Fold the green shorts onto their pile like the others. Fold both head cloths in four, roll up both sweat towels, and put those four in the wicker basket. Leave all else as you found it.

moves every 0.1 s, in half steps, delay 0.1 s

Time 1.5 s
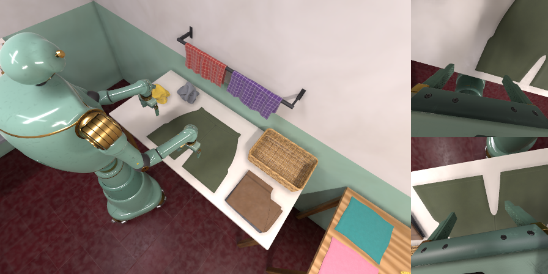C559 R491782390500600500418500558110e433731348 L425767456501600500582499443110e355719436

hold
R504498497500502500500
R508496493501504498500
R518490487502506496500
R529484479503512495500
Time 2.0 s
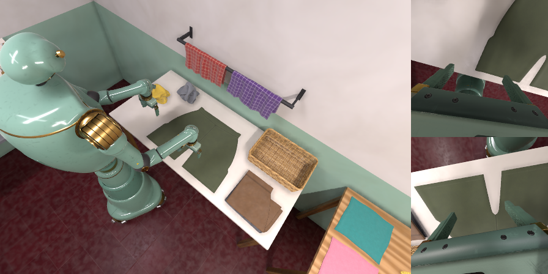C559 R493782389501600500420501559110e433731348 L425767457501600500582499443110e355719436

R543480468504518493500
R556476461504520493500e522496488
R561472459505524491500e527494487
R563470456505526489500
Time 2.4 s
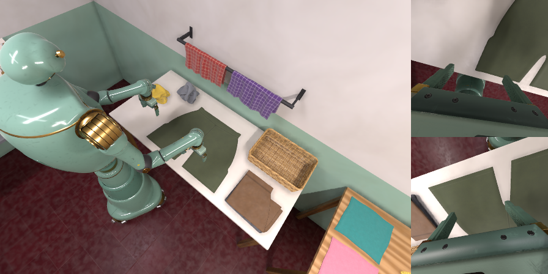C559 R505776380507600503431503572110e438730346 L425767457501600500582499443110e355719436

R564468454504524488500
R564468454504524488500
R564470454505526491500e531490496
R565470456505526491500e534488495
